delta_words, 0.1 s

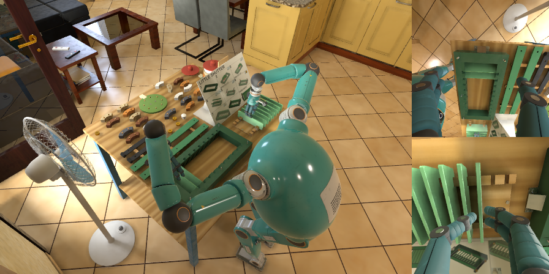R 264 1038 1127, -1 100 0, -65 -1 -76, 13, tips 0 -16 145, 12 15 147, -12 15 147. L -160 878 635, 7 99 7, -76 1 66, 126, tips 0 75 145, 12 -74 147, -12 -74 147. Base. Camera 1122, 0 74 67, 100 0 0

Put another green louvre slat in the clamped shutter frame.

R down 5 open 1t500500500i500500500m500500500 L right 0 B500500500
